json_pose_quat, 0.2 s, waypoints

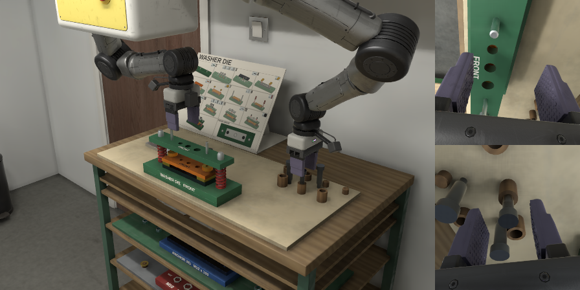R 345 -274 90, 0 0 -100, -100 1 0, 46. L 194 36 187, 0 0 -100, 100 0 0, 66. Base. Camera -620 -875 635, 66 64 -39, 69 -73 -1
{"right": {"position": [0.345, -0.274, 0.090], "rotation": [0.001, 0.705, -0.709, 0.000], "gripper": 0.046}, "left": {"position": [0.194, 0.036, 0.187], "rotation": [0.001, 0.706, 0.708, -0.002], "gripper": 0.066}, "base": [0.000, 0.000, 0.000]}

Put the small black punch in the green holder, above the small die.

{"right": {"position": [0.344, -0.274, 0.085], "rotation": [0.000, 0.705, -0.709, 0.000], "gripper": 0.010}, "left": {"position": [0.219, 0.090, 0.190], "rotation": [0.001, 0.710, 0.705, -0.002]}}
